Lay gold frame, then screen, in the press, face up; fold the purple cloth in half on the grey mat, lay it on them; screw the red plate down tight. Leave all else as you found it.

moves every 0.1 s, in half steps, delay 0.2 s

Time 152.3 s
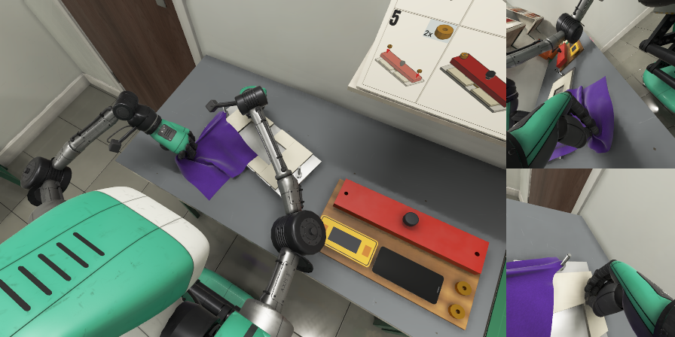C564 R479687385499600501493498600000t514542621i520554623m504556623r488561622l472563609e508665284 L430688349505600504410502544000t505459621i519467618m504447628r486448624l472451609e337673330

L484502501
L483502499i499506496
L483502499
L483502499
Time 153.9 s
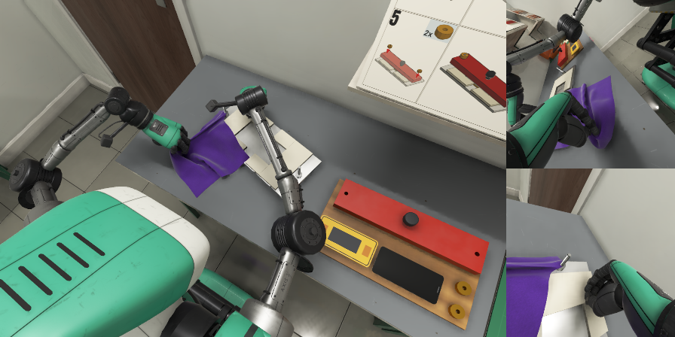C564 R479687385499600501493498600000t514542621i520554623m504556623r488561622l472563609e508665284 L424687353506600506410503545000t504456620i519468617m503445629r485445625l472451609e333670328

hold
L493498497
L493494497
L493492497
L493492497
L494490499
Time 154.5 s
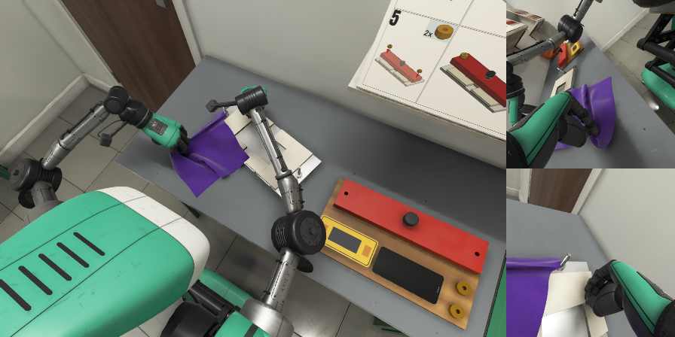C564 R479687385499600501493498600000t514542621i520554623m504556623r488561622l472563609e508665284 L424686353506600505411503545000t504456620i519468617m503445629r485445625l472451609e333669328

L496490498
L496490498
L493490497
L493490497
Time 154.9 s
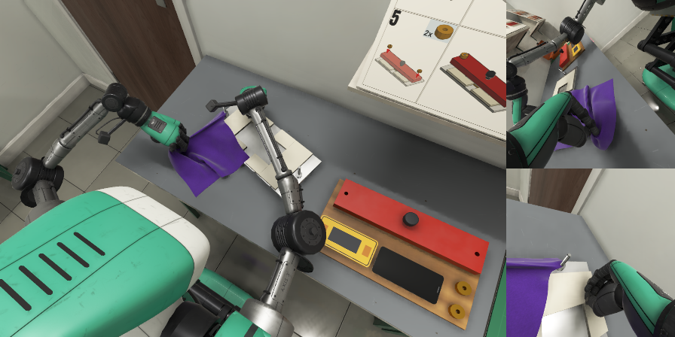C564 R479687385499600501493498600000t514542621i520554623m504556623r488561622l472563609e508665284 L424683353506600505411503545000t504456620i519468617m503445629r485445625l472451609e334670329

L494490499
L494488499
L494488499
L496488498
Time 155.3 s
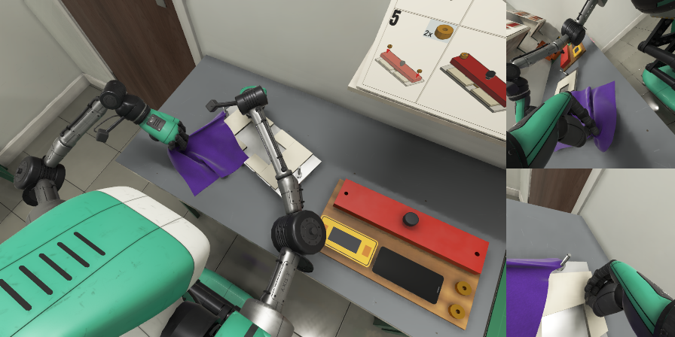C564 R479687385499600501493499600000t514542621i520554623m504556623r488561622l472563609e508665284 L425681353506600505411503545000t504456620i519468617m503445629r485444625l472451609e335670330

L495488496
L493488497
L494488499
L494488499
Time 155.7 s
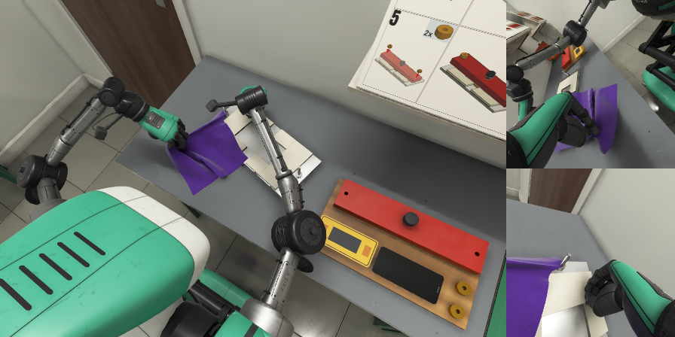C564 R479687385499600501493499600000t514542621i520554623m504556623r488561622l472563609e508665284 L425679353506600505411503545000t504456620i519468617m503445629r485444625l472451609e336670331

L494486499
L494486499
L494486499
L494484499
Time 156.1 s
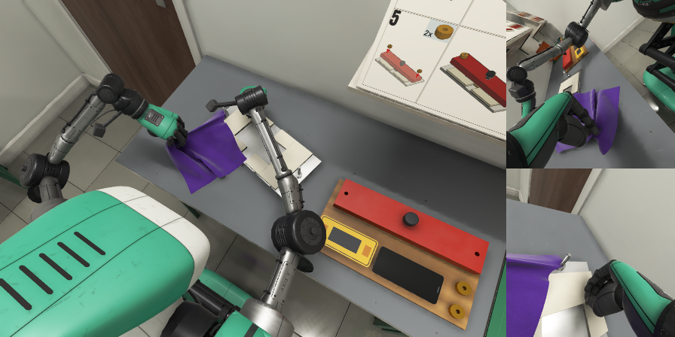C564 R479687385499600501493499600000t514542621i520554623m504556623r488561622l472563609e508665284 L425677353505600505411503545000t504456620i519468617m503445629r485444625l472451609e338670332

L494484499
L494486499
L494486499
L496484498
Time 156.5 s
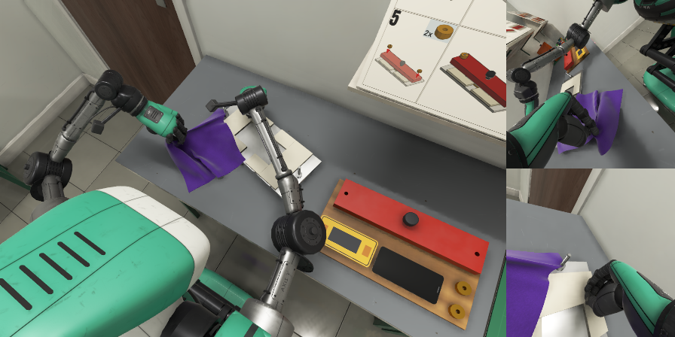C564 R479687385499600501493499600000t514542621i520554623m504556623r488561622l472563609e508665284 L425674354505600505411503545000t504456620i519469617m503445629r485443626l472451609e339670333

L496482498
L494484499
L494484499
L494484499
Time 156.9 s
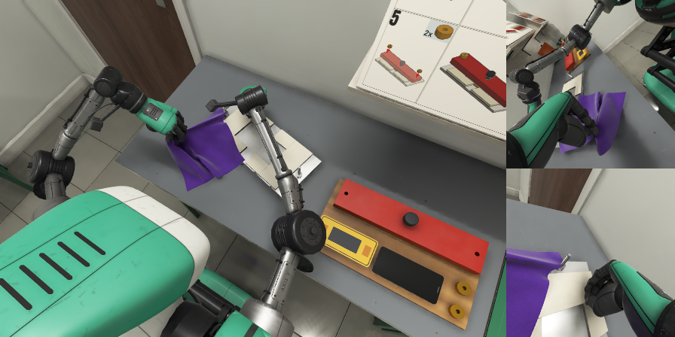C564 R479687385499600501493499600000t514542621i520554623m504556623r488561622l472563609e508665284 L426672354505600504411503545000t504456620i519469617m503445629r485443626l472451609e341670335

L494482499
L496482500
L497482499
L496482498
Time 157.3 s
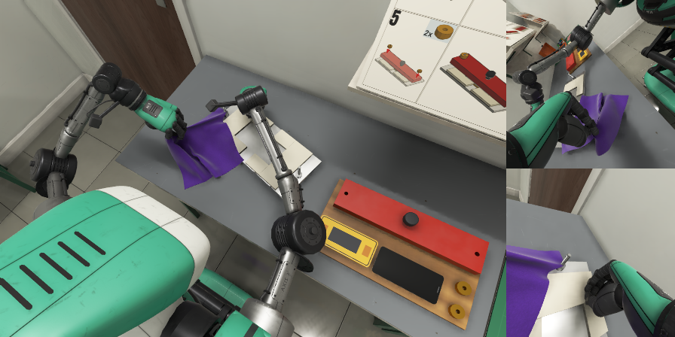C564 R479687385499600501493499600000t514542621i520554623m504556623r488561622l472563609e508665284 L426670355505600504411502545000t504455620i519469617m503445629r484443626l472451609e343670336

L494482499
L494482499
L494480499
hold
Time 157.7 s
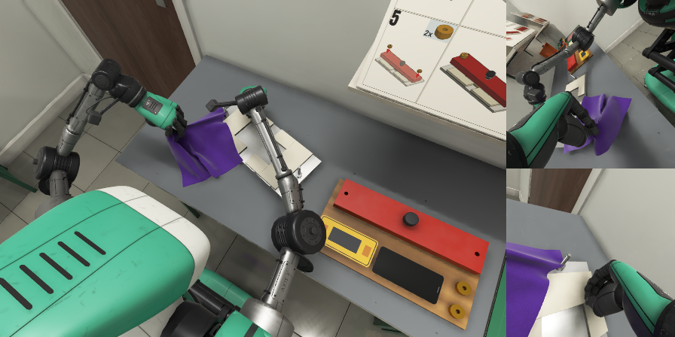C564 R479687385499600501493499600000t514542621i520554623m504556623r488561622l472563609e508665284 L427668355505600504411502545000t504455620i519469616m503445629r484443626l472451609e345670337

L493488497t514472484
Lt513476486
hold
hold
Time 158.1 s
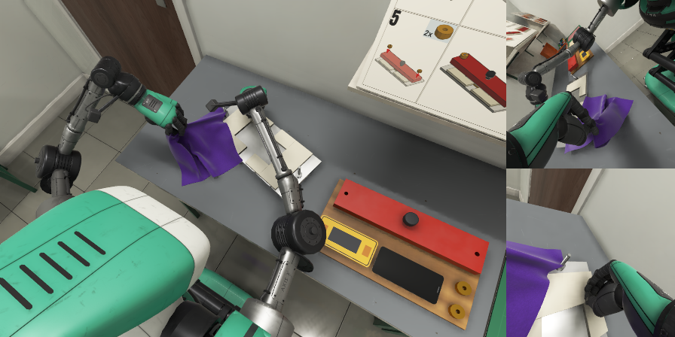C564 R479687385499600501493499600000t514542621i520554623m504556623r488561622l472563609e508665284 L427667356505600504411502545000t507450618i519468617m503443630r484442626l472451609e346669338

hold
hold
hold
L495488496
L498484497501500497500
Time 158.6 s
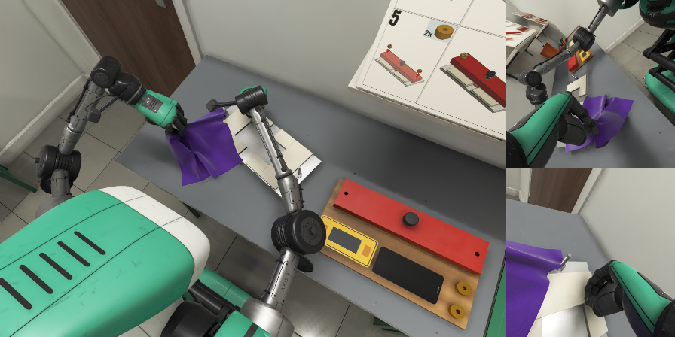C564 R479687385499600501493499600000t514542621i520554623m504556623r488561622l472563609e508665284 L427667356504600504411502545000t507450618i519468617m503443630r484442626l472451609e346669338

L498482497502500496500
L498480497
L500480496
L501480497503498498500
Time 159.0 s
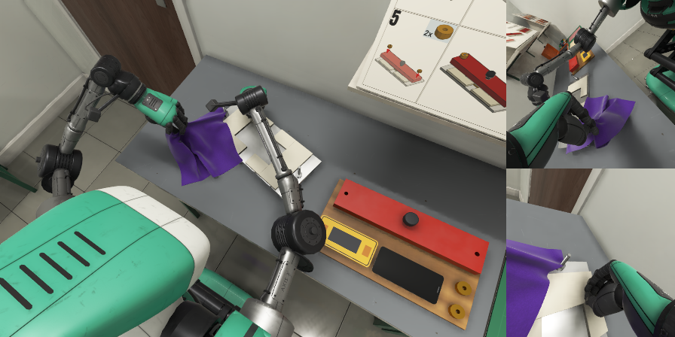C564 R479687385499600501493499600000t514542621i520554623m504556623r488561622l472563609e508665284 L428666356505600504411503545000t507450618i519468617m503443630r484442626l472451609e347669339

L501480497
L501480497
L499478498
L499478498
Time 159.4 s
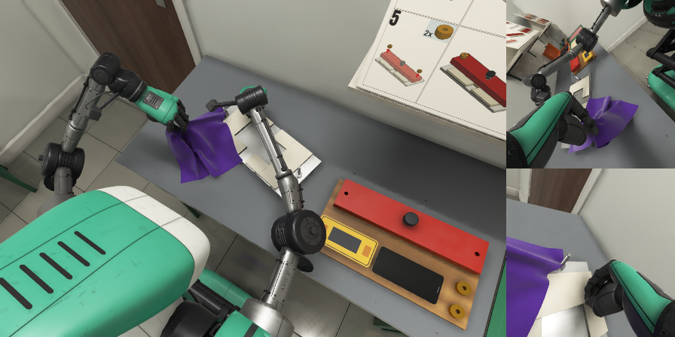C564 R479687385499600501493499600000t514542621i520554623m504556623r488561622l472563609e508665284 L430663356505600505410502544000t507450618i519468617m503443630r484442626l472451609e349669340

L501478497
L501478497
L501478497
L501478497
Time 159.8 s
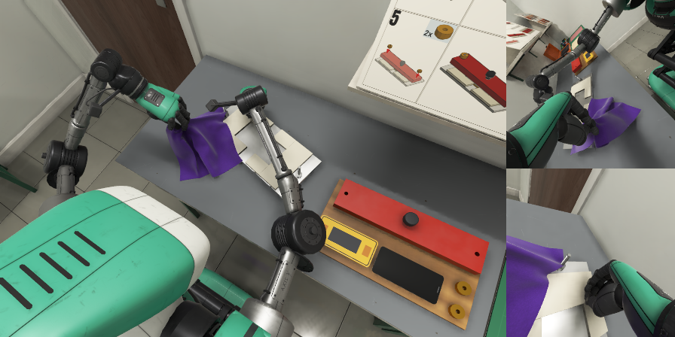C564 R479687385499600501493499600000t514542621i520554623m504556623r488561622l472563609e508665284 L431662357505600505410502544000t507450618i519468617m503443630r484442627l472451609e351668341

L501478497
L501476497
L501476497
L502476499
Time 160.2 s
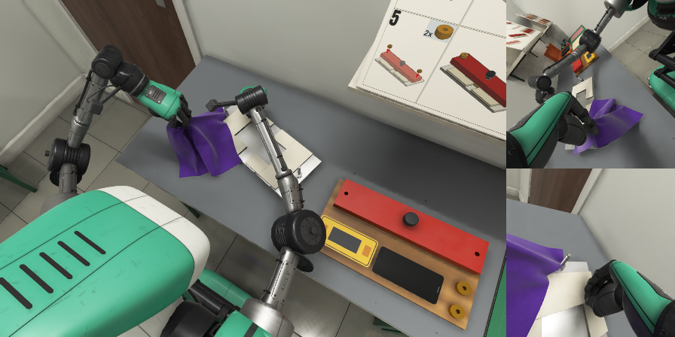C564 R479687385499600501493499600000t514542621i520554623m504556623r488561622l472563609e508665284 L432660357505600505410502544000t507450618i519468617m503443630r484442627l472451609e353668342

L502476499
L502476499
L503482501501500497500
L503482501
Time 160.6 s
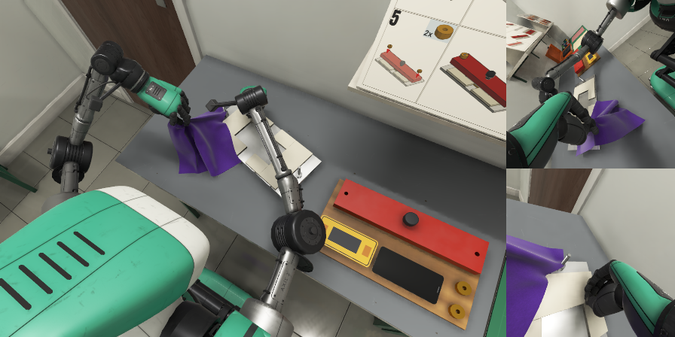C564 R479687385499600501493499600000t514542621i520554623m504556623r488561622l472563609e508665284 L434657358505600506410502544000t508447617i519467617m503441631r488457620l472451609e356667344

L504482502t511480488
L504480502
L506480501
L506482501
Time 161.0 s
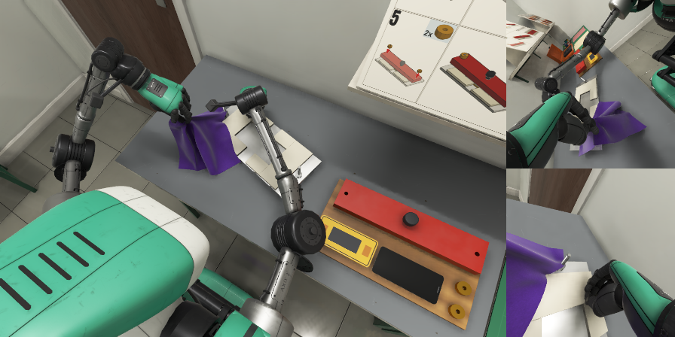C564 R479687385499600501493499600000t514542621i520554623m504556623r488561622l472563609e508665284 L435656358505600505410503544000t508447617i519467618m503441631r488458619l472451609e358666345

L504480502501502497500e502486503
L504480502e499482503
L504480502e502484503
L506480501e505486504
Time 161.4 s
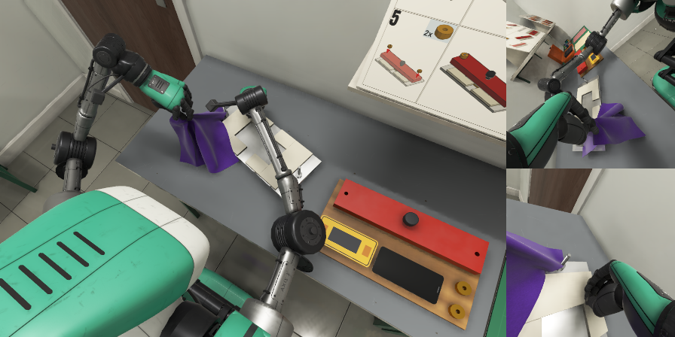C564 R479687385499600501493499600000t514542621i520554623m504556623r488561622l472563609e508665284 L437654359505600505410503544000t508447617i519467618m503441631r488458619l472451609e360665346

L506482501e502484503
L506480501
L505480504
L505480504
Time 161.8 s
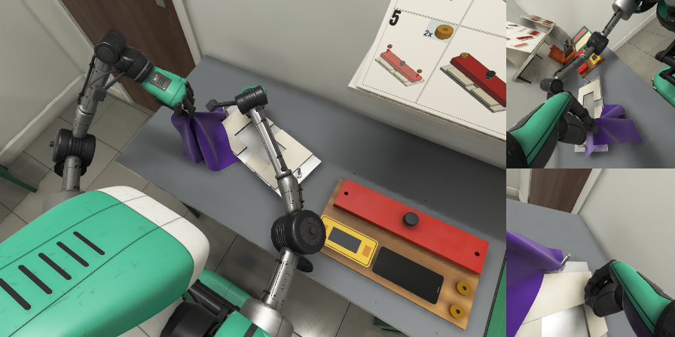C564 R479687385499600501493499600000t514542621i520554623m504556623r488561622l472563609e508665284 L438652360505600505410502544000t508447617i519467618m503441631r488458619l472451609e360662346

L505480504
L507480503
L507480503
L505480504
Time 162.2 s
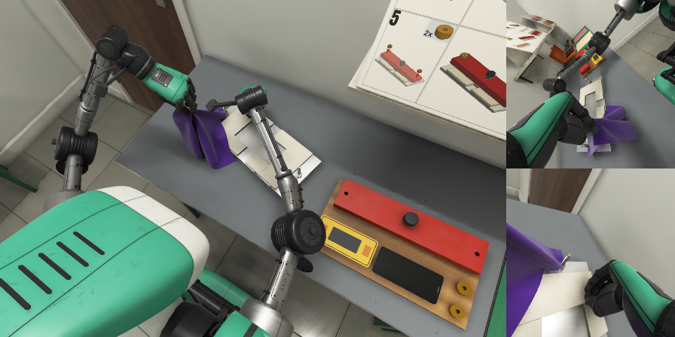C564 R479687385499600501493499600000t514542621i520554623m504556623r488561622l472563609e508665284 L440651361505600505410502544000t508447617i519467618m503441631r488458619l472451609e362661347

L505480504
L505480504
L507480503
L507480503
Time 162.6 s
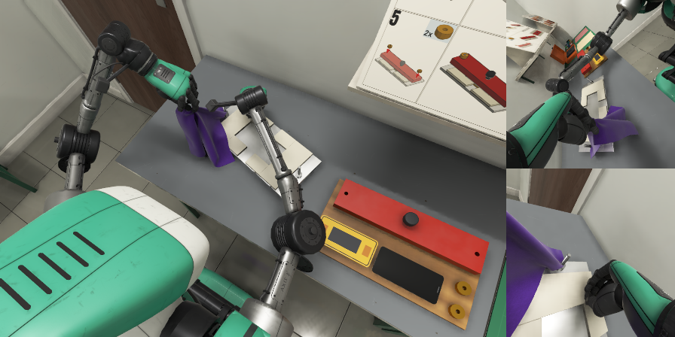C564 R479687385499600501493499600000t514542621i520554623m504556623r488561622l472563609e508665284 L441649363505600505410502544000t508447617i519467618m503441631r488458619l472451609e364660348

L505478504
L507490512
L510498515
R502540503 L510500515
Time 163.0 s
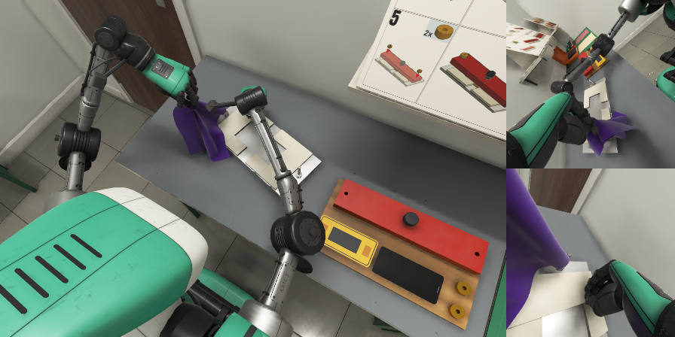C564 R479687385499600502493498600000t514543621i520555623m504557623r488561622l472563609e508665284 L442646362506600506410503544000t509447617i519467618m503442631r488458619l472451609e367658348

L508498514
L508498514
Rt501498501i500503501 L508498514
L508498514e503488501
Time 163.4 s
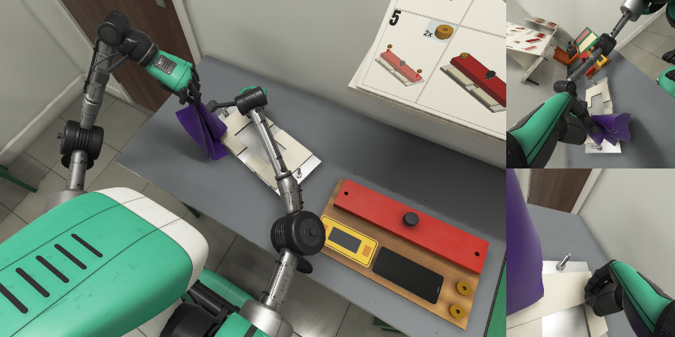C564 R479687385499600502493498600000t514543621i520555623m504557623r488561622l472563609e508666284 L444644364506600506410503544000t509447617i519467618m503442631r488458619l472451609e369657349

L508498514e498484501
Rt502501500i500502501m500501501 L508496514e500486500
Rt502503500i500501501m500500501 L508498514e504488502
Rt502504500i500500501 L510498515e506490501
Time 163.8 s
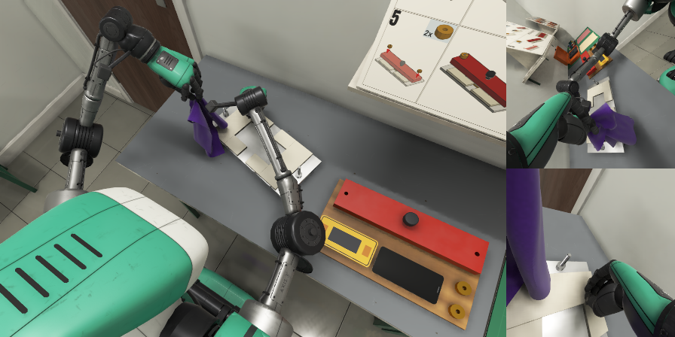C564 R479687385499600502493498600000t514542621i520555623m504557623r488561622l472563609e508665284 L445643366506600506410503544000t509447617i519467618m503442631r488458619l472451609e370655349

L510500515
Rt502502500i500501501 L508498514
Rt502499501i501502501m500502501 L505500511
Rt501497501i501503501
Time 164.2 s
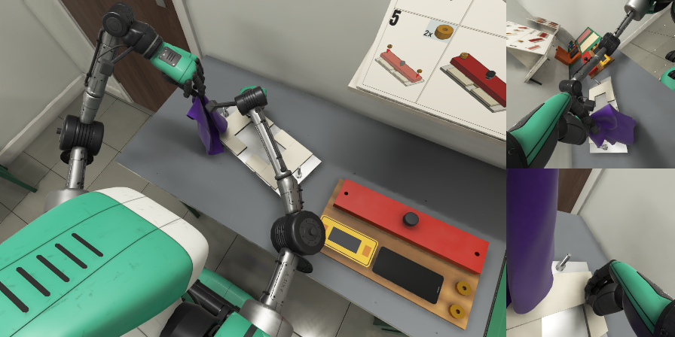C564 R479687385499600502493498600000t514543621i520554623m504556623r488561622l472563609e508666284 L447642368506600506410503544000t509447617i519467618m503442631r488458619l472451609e371653350

Rt501495502i500504502
Rt501494502i500505502m500503502
hold
hold
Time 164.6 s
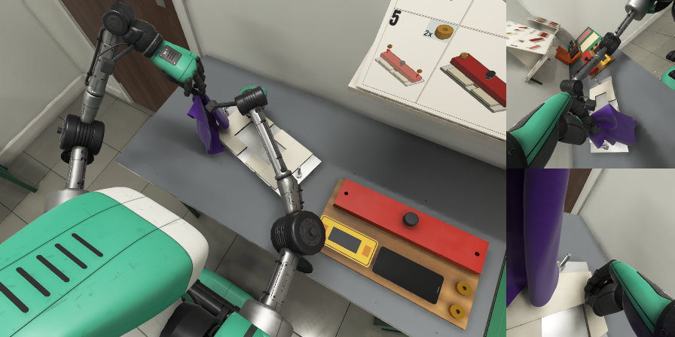C564 R479687385499600502493498600000t514543621i521554623m504556623r488561622l472563609e508666284 L447642368506600506410503544000t509447617i519467618m503442631r488458619l472451609e372652350

R504540502 L503506508
Rt501496502i500505502 L505506511
Rt501497502i500504502m500503502 L505506511
L504506510
hold
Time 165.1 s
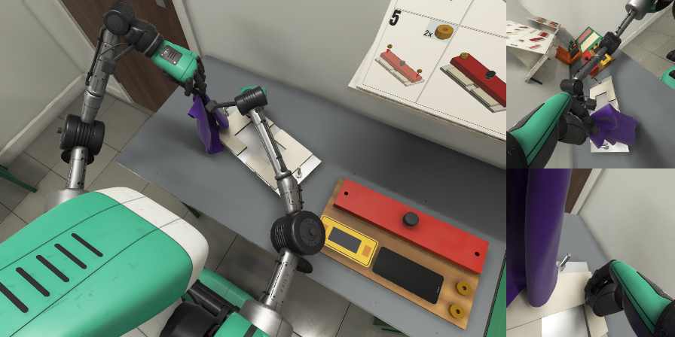C564 R479687385499600502493498600000t514543621i520554623m504556623r488561622l472563609e508666284 L447642369507600506410503544000t509447617i519467618m503442631r488458619l472451609e372652350

Rt501496502i500505502
Rt501494502 L501504506
hold
Rt501493503i500506502
hold
hold
hold
hold
hold
hold
Rt501492503m500503502
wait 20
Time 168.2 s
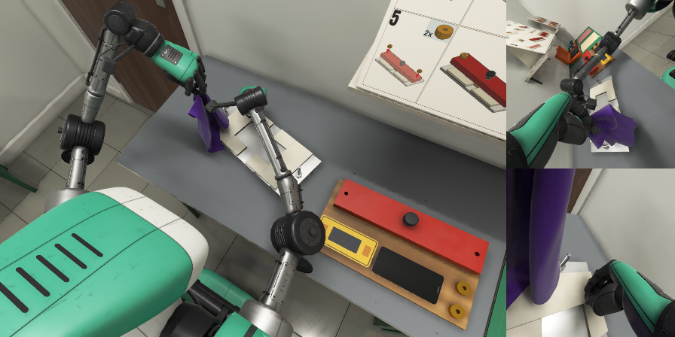C564 R479687385499600502493498600000t514543621i520554623m504556623r488561622l472563609e508666284 L447642369507600506410503544000t509447617i519467618m503442631r488458619l472451609e372652350

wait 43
R504518502t501491503i501507502m500505502r500501500l500501500 L500498486498500501500t510482490i499505497
R504494502t501480504i501517504m499514503r500511501l500508501 L499492461t509486493i500502499m502522489r500499500
R506464499t500465504i501529504m499526503r500524501l498524501 L496486441497500502500t509489495i500502499m502521489r500499501
R510440489500502500500t500464501i500529501m500527501r500528500l499526499 L496480429t509490496i500501499
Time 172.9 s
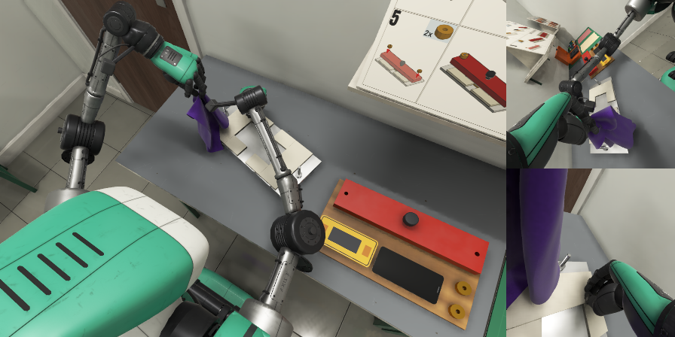C564 R479687385499600501493499600002t515541622i521557624m504558624r488562622l472564609e508665284 L447642366506600506410503544000t509447617i519466618m503442631r488458619l472451609e372652350

R523438465500508500500t500476499i500522498m500519499l500520496 L494478422497502502500t508492497i500501499m500520490r500499501
R540456442499514498500t500488499m500513499r500511498l502510496 L493484424498502504500t507493497i500501500
R555474426497518499500r500505499 L482500438496500505500e476500496
R561484417496518500500e570516449 L469518454495500503500t508493497m504517491
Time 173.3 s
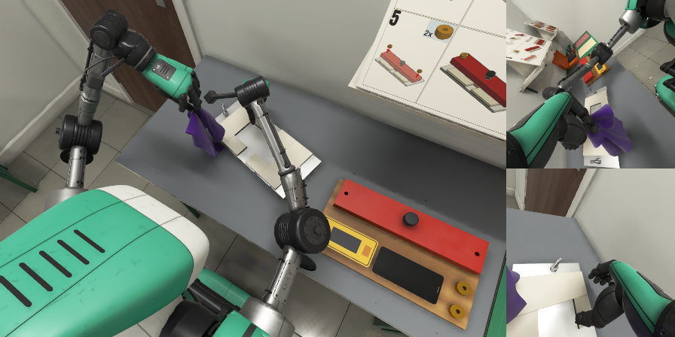C564 R481677382500600500496500600069t515504625i521589626m504587626r487590623l471591609e510661284 L446638353505600504411503545000t509447617i519466618m504442631r488457620l472451609e370652350

R563486411496518500500 L454538484t508493498
R562484410497520499500 L450550510i500501500
R563490409497520499500 L450556526t507494498
R564494410496520500500 L452556530
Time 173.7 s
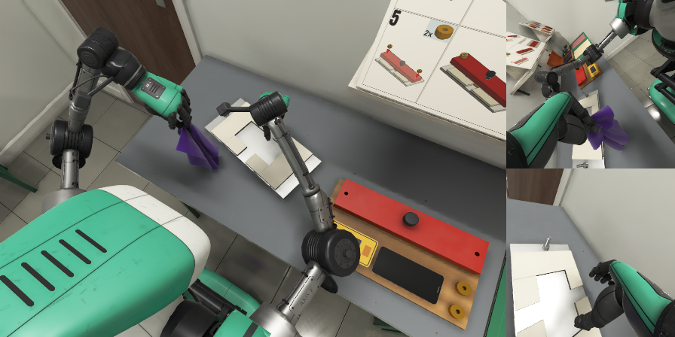C564 R495671363500600500511500599080t515499625i521594625m504594626r487595622l473592608e524665274 L439642344503600503411502545000t510448618i519464620m501444630r488456620l472451609e363654348

R563500409496520500500 L452556530
R562506407496520500500 L451556528
R561510408497520499500e544512419 L451556528501500502500
R561510408497520499500e539508412 L451556528
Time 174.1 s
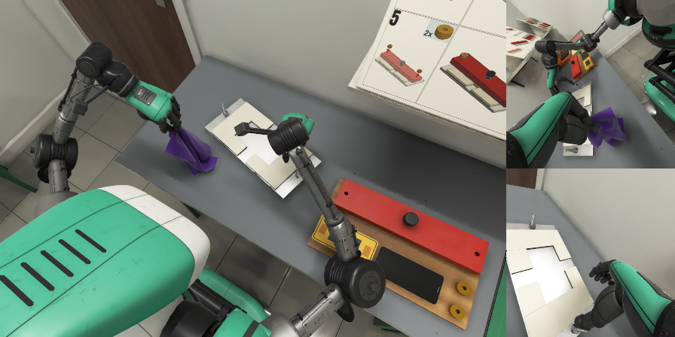C564 R507670346500600499524501597080t515499625i521594625m504594626r487595622l473592608e535669260 L430653349504600502411502545000t510448618i519464620m501444630r488456620l472451609e349660342

R559510409498520501500 L451556528
R556510416498518501500 L451554528
R545510432496514500500 L451556528
R531508452496510500500 L451556528499502503500i500501499
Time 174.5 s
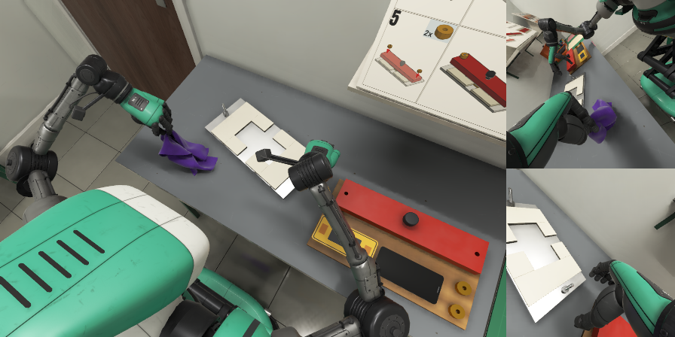C564 R521672325500600499540501592080t515499625i521594625m504594626r487595622l473592608e544671242 L418666356504600502410502544000t510448618i519464620m501444630r488456620l472451609e336660333

R516504476 L451556531
L452552530
L458546524
L463540521
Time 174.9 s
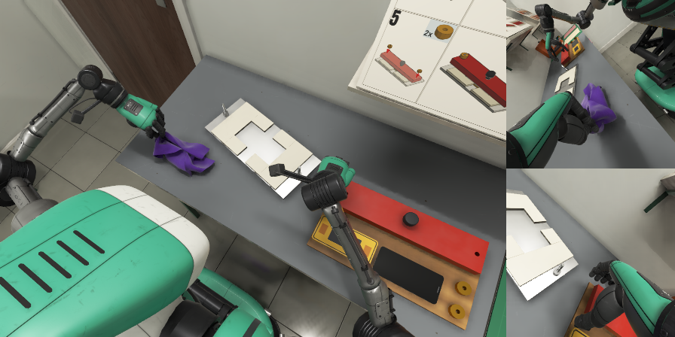C564 R527673316499600498545502589080t515499625i521594625m504594626r487595622l473592608e546671231 L407678362503600502411502545000t510448618i520463620m501444630r488456620l472451609e326653324

L468534517
L472530515
L473526514
L477522512
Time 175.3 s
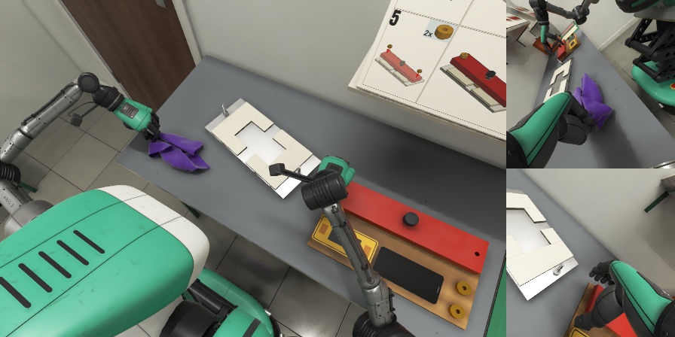C564 R527673316500600498545502589080t515499625i521594625m504594626r487595622l473592608e546671231 L400686367503600502411502545000t510448618i520463620m501444630r488456620l472451609e323647319

L485514507
L495504503
hold
hold
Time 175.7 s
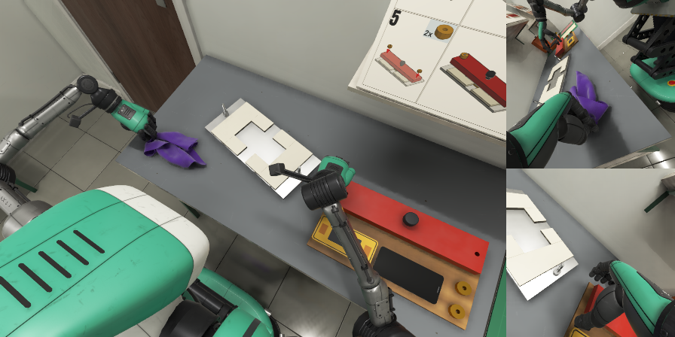C564 R527673316500600497545502589080t515499625i521594625m504594626r487595622l473592608e546671231 L396690369503600502411502545000t510448618i520463620m501444630r488456620l472451609e322644318

hold
hold
L501498497
L499498494
L499496494
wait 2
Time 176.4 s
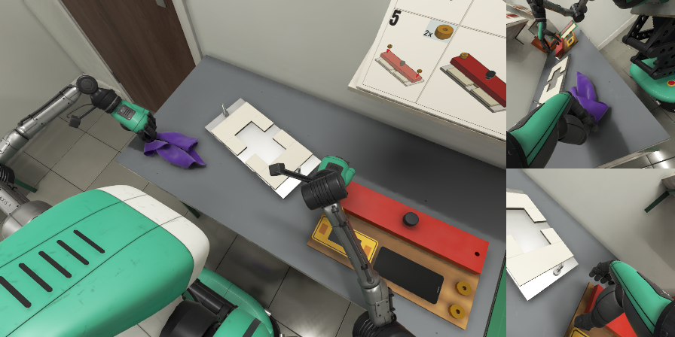C564 R527673316500600497545502589080t515499625i521594625m504594626r487595622l473592608e546671231 L396690368503600502411501545000t510448618i520463620m501444630r488456620l472451609e322644318

hold
Lt507498500i500498501m504513493r499496501l499498500
L500498500t506512504i502483505m503497497r499489501l498489501
Lt504529506i502466506m502485496r498471503l499477501
L499496498t503535506i502461506m501481496r499472502l500476500
Lt505531505i501473504m501483498r501484499
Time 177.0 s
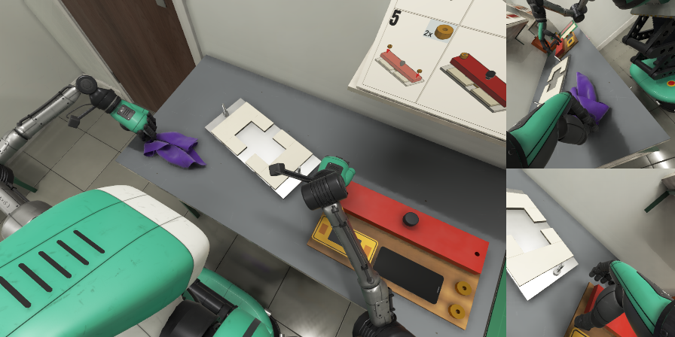C564 R527673316500600497545502589080t515499625i521594625m504594626r487595622l473592608e546671231 L396689368503600502411501545000t510448618i520463620m503442630r488452621l471447610e322644317

Lt502513501i500488500m501492499r501492498l501491499
L500498500t501503500l501495499
hold
L500496500l501499500
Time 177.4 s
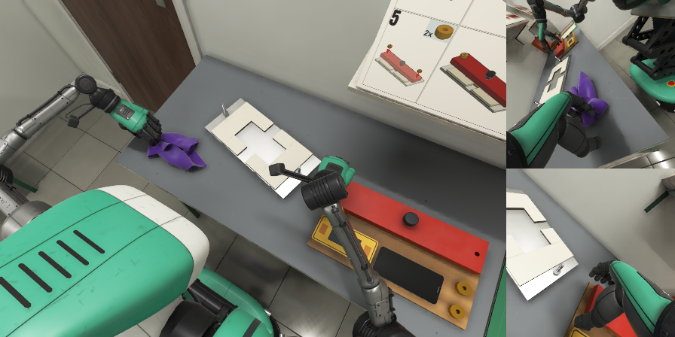C564 R527673316500600497545502589080t515499625i521594625m504594626r487595622l473592608e546671231 L396689368503600502411501545044t515484625i521426626m504423625r488426622l471423610e322643317

L500496500
L500496500
hold
hold
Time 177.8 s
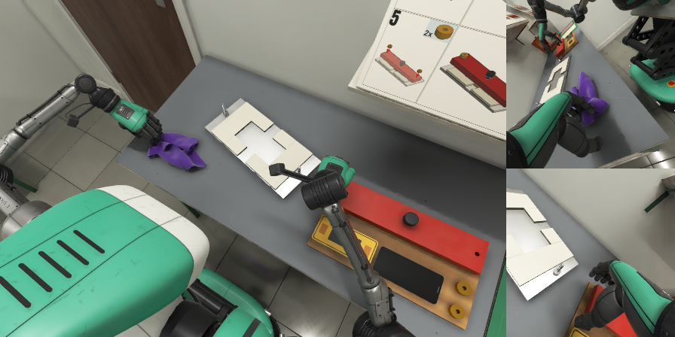C564 R527673316500600497545502589080t515499625i521594625m504594626r487595622l473592608e546671231 L396688368503600502411501545045t515483624i521423626m504423625r487423621l472420609e322643317

hold
R499492498502500499500 L499492498
R501476497e493488500 L499476498502500499500e498488497
R500456496502500499500e483474499 L499458498e496476498
R498442497e479460497 L498444497502500499500e496468498
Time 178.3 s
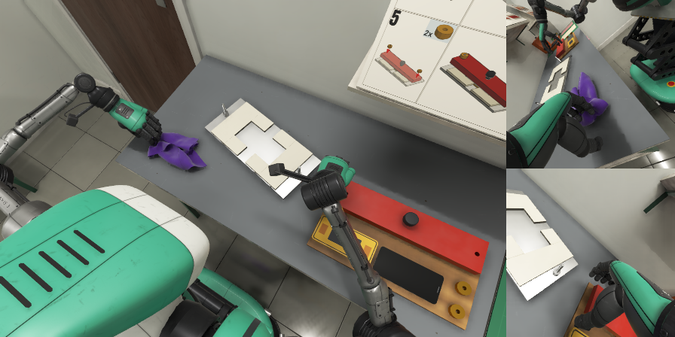C564 R527673316500600498545502589080t515499625i521594625m504594626r487595622l473592608e546671231 L396688368503600502411502545045t515483624i521423626m504423625r487423621l473420609e322643317

R496444498e479458501 L498444497e500472500
R500452500500500500500e481460500 L500450500500500500500e502480503
R501462502e481462496 L501460502e504484502
R501464502e481464496 L501460502e507486503
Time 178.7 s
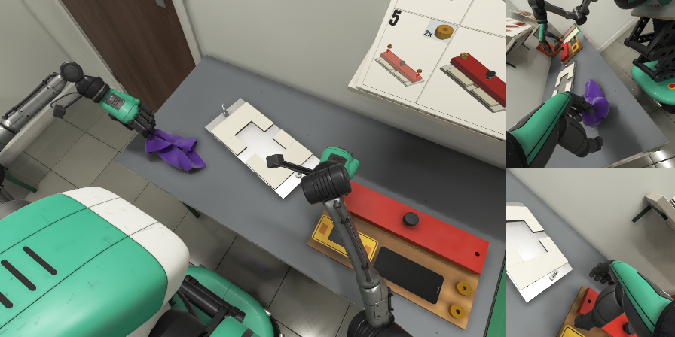C564 R527660315500600499545501589080t515499625i521594625m504594626r487595622l473592608e543664231 L395675368503600503411502545045t515483624i521423626m504423625r487423621l473420609e321638317

R501468502e481468496 L500468500e508490502
R501482502498500501500e480476494 L501484502498500501500e510498501
R501500502e486494497 L501498502e508508502
hold
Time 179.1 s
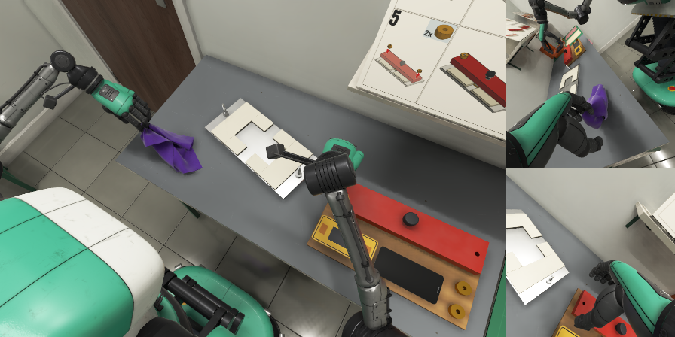C564 R527653316500600499545501589080t515499625i521594625m504594626r487595622l473592608e539656230 L396668368503600503411502545045t515483624i521423626m504423625r487423621l473420609e322635317

hold
hold
hold
hold
